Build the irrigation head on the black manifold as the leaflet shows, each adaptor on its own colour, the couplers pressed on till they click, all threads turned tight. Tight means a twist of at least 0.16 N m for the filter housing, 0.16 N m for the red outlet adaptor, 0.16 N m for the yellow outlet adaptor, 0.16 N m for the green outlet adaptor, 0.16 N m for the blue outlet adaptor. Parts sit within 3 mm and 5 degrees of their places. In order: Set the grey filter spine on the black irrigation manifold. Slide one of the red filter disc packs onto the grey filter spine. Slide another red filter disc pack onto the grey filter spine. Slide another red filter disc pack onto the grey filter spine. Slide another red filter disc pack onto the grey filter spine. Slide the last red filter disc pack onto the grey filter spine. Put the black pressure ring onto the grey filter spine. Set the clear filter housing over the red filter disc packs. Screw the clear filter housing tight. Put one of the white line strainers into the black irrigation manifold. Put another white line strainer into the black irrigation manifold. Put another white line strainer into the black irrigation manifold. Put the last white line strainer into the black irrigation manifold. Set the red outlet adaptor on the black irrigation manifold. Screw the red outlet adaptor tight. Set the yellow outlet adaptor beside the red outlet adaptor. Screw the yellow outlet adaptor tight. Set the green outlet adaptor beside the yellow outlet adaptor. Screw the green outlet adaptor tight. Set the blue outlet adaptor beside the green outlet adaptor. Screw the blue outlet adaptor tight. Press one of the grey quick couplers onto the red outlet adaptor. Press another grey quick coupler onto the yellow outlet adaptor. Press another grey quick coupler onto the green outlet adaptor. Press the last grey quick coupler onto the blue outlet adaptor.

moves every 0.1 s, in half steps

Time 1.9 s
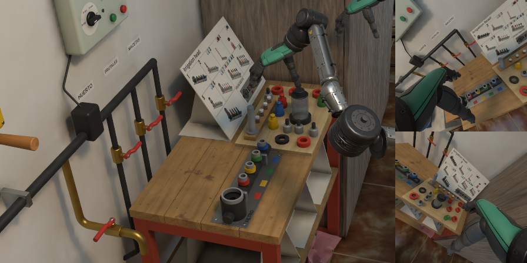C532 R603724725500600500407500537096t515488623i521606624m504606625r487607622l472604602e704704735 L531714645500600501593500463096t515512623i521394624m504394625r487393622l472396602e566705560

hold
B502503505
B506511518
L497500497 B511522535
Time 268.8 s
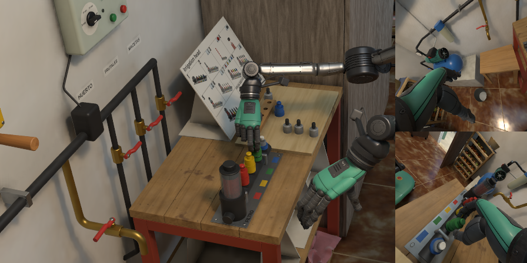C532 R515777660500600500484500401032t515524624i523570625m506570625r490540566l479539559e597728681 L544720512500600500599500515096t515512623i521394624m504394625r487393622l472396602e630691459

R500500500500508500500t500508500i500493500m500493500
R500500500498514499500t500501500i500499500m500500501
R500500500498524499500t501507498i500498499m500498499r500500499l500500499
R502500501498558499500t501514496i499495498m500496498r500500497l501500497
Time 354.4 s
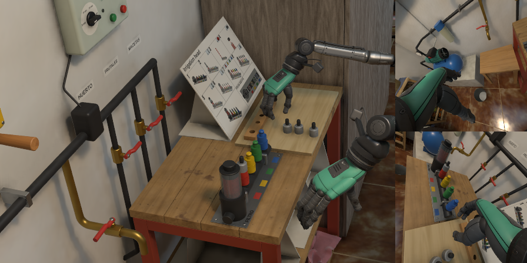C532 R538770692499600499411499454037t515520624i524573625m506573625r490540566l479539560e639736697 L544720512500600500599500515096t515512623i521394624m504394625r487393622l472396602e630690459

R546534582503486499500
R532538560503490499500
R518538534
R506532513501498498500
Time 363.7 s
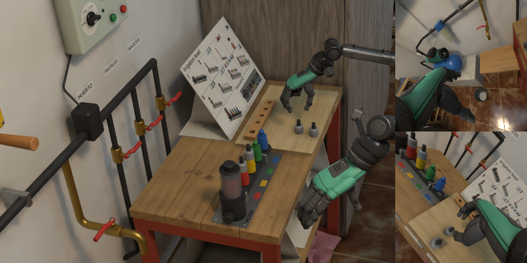C532 R554775702499600500400499507037t514520624i524572625m506573625r490540566l479539560e660740691 L544720512500600500599500515096t515512623i521394624m504394625r487393622l472396602e630690459

R506538508
R499520502
hold
hold
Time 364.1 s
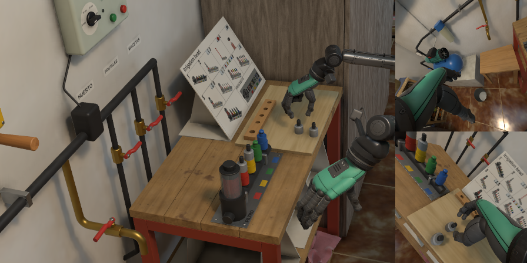C532 R555780703500600500400500508037t514520624i524572625m506573625r490540566l479539560e661741690 L544720512500600500599500515096t515512623i521394624m504394625r487393622l472396602e630690459

hold
R497518501
R497536503
R499552502
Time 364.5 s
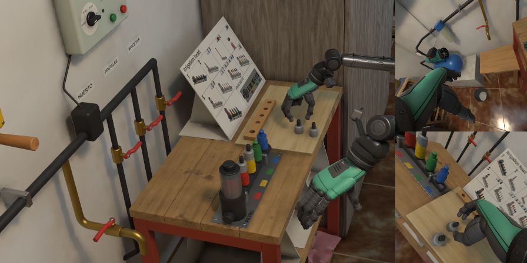C532 R555784703500600500400500507037t514520624i524572625m506573625r490540566l479539560e661742689 L544720512500600500599500515096t515512623i521394624m504394625r487393622l472396602e630690459

R499554502500502500500
R499544502
R500528500
hold
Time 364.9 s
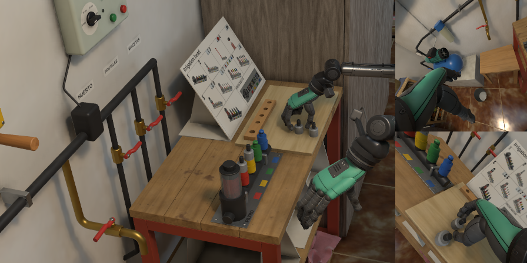C532 R555793703500600500400500508037t514520624i524572625m506573625r490540566l479539560e660744687 L544720512500600500599500515096t515512623i521394624m504394625r487393622l472396602e630690459

R500504500
R500500500
hold
Rt501502500i500497500m500497500
R500500500t501508500i500491500m500491500
R500502500t500511500i500488500m500488500
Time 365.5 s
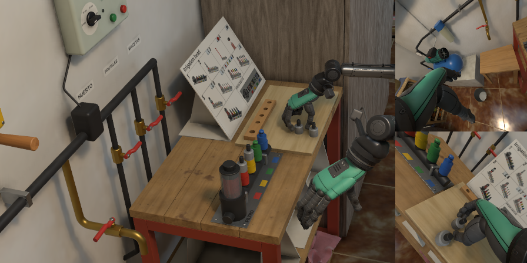C532 R555793703500600500400500508032t515523624i524569626m506570626r490540566l479539560e660744687 L544720512500600500599500515096t515512623i521394624m504394625r487393622l472396602e630690459

Rt500511500i500494500m500492500
Rt500499500i500499499m500494499
Rt501510497i498493498m500495498r500500499l500500499
Rt503522492i498486496m499490495r500500497l501500497
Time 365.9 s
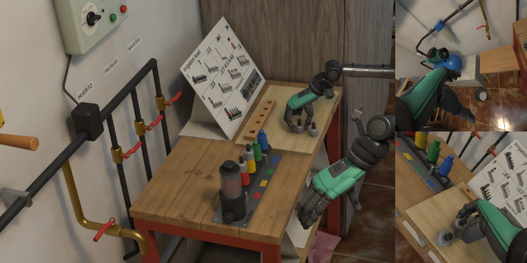C532 R555793703500600500400500508022t515526624i524564625m506562626r490540566l478539559e660744687 L544720512500600500599500515096t515512623i521394624m504394625r487393622l472396602e630690459

Rt503525492
R500498500i498486496m500490495r500500497l501501497
R500484500m500490496r500500497l501501497
R500468500
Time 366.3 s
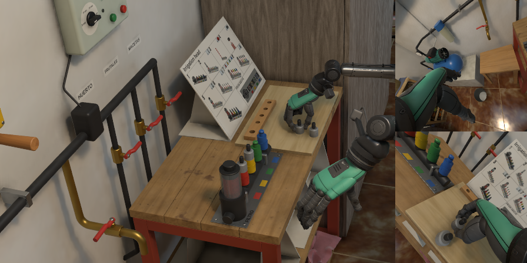C532 R555792703500600500400500508019t515528624i524563626m506561625r490540562l479540556e660744687 L544720512500600500599500515096t515512623i521394624m504394625r487393622l472396602e630690459

R499444497r500500497l500500498
R493424489
R475412468500498500500m500491496r500501497l500500498
R455410448t503525491i497485495m500490496l500501498
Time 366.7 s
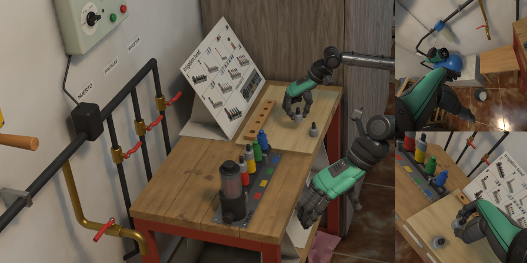C532 R552778701500600500400500508019t515528624i524563626m506561625r491540559l479540553e659741690 L544720512500600500599500515096t515512623i521394624m504394625r487393622l472396602e630690459

R436428427t503524492i497486495m500491496
R425452412498498499500t503527490i497485494m499489495r499501499l500501499
R418470406t503525491m499490495r499501499l500501499
R417474405500498500500t504527490m500489495
